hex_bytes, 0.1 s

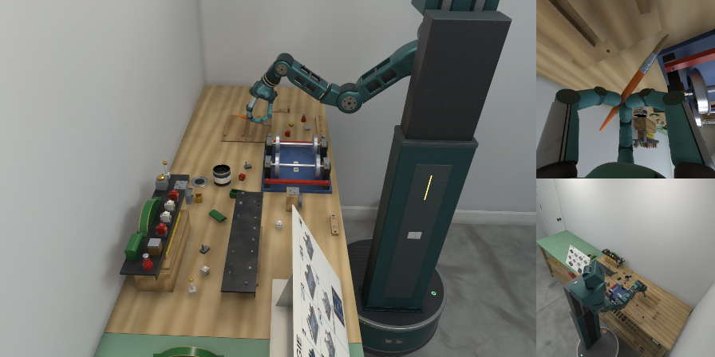R -51 752 1425, -34 86 -38, 49 -19 -85, 5, tips 0 -16 136, 8 4 137, -7 4 137. Base. Camera 854, 1 58 82, 100 -1 0

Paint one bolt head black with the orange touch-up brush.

71F8B786F7D178678DFFF800800800800800800800800800800800800
